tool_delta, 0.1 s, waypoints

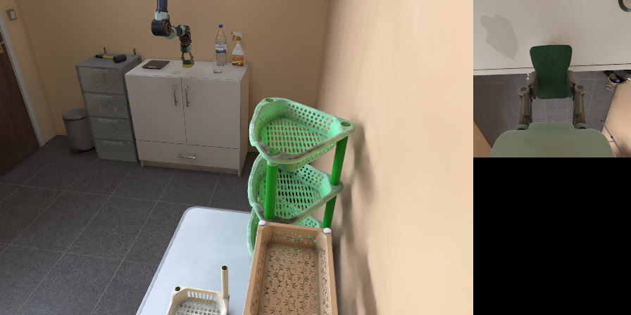R -356 691 2491, 4 98 19, 98 0 -18, 47. Base. Camera 804, 0 52 86, 100 0 0

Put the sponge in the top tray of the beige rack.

R501500500500500500498
